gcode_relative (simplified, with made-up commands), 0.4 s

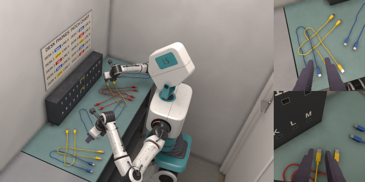R 559 -324 62, 38 -43 -82, -75 -66 0, 28. L 399 348 206, 40 -8 -91, -21 -98 -1, 28. Camera -20 1265 1472, 16 -73 -66, -94 -31 12

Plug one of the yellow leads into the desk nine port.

T1 G91 G1 X-0.1 Y-2.0 Z-31.7
